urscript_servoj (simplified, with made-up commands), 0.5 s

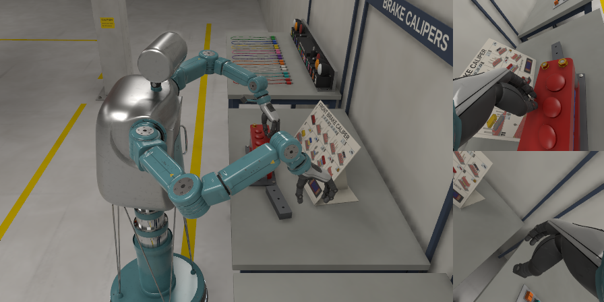R joints 92 62 -60 86 78 -78 11, 578 -392 318, 0 0 -100, 98 17 0, 59, tips 15 10 125, 24 84 125, 6 84 125. L joints 101 64 -101 106 95 -47 -4, 503 249 167, -6 -3 -100, -72 69 2, 4, tips 16 -37 124, 24 -57 125, 6 -56 124. Torso joints 300. Base. Camera 332 -1353 1074, -1 85 -53, 100 2 1
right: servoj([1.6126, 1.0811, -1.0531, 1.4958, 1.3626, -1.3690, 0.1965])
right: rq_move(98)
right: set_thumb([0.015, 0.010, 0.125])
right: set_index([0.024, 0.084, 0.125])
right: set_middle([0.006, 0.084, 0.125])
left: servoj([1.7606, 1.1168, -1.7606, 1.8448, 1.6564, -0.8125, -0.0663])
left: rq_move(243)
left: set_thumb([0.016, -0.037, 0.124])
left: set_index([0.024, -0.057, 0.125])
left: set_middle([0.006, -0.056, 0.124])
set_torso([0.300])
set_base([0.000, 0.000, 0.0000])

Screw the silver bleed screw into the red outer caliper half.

right: servoj([1.6134, 1.0807, -1.0532, 1.4962, 1.3623, -1.3698, 0.1971])
right: rq_move(99)
right: set_middle([0.007, 0.084, 0.125])
left: servoj([1.6372, 0.9179, -1.5907, 1.4343, 2.1241, -1.2364, -1.1220])
left: rq_move(255)
left: set_thumb([0.017, -0.046, 0.121])
left: set_index([0.023, -0.050, 0.123])
left: set_middle([0.006, -0.054, 0.123])
set_base([0.000, 0.000, 0.0004])
